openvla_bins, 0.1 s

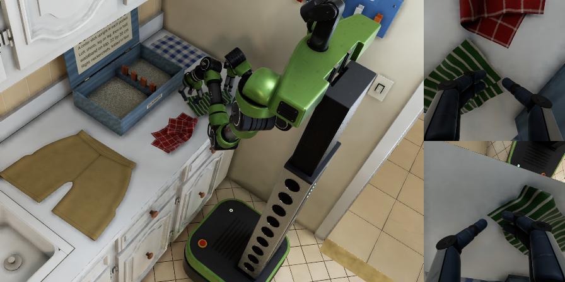R 83 -272 2196, -16 65 74, -22 71 -67, 25, tips 0 -21 144, 12 21 146, -12 22 146. L -100 -195 2097, -12 64 76, -97 -25 5, 27, tips 0 22 145, 12 -22 147, -12 -22 147. Base. Camera 1539, 15 -62 -77

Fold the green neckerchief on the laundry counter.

128 128 128 128 128 128 52 128 128 128 128 128 128 128 127 128 128 128 128 128 128 128 56 128 128 128 128 128 128 128 128 128 128 128 128
